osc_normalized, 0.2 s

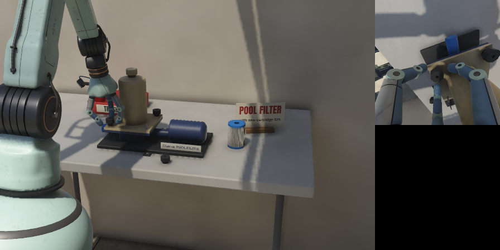R 382 88 855, 12 -8 -99, 81 -57 15, 49, tips 0 -32 147, 28 16 146, -29 17 147. Base. Camera -736 -735 1389, 83 41 -38, 44 -90 -1

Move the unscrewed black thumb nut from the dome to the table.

[-0.007, -0.006, 0.008, 0.007, 0.008, -0.007, 0.43, 0.000, 0.027, 0.000, -0.018, -0.010, 0.000, 0.019, -0.017, -0.001, 0.000, 0.000, 0.000]
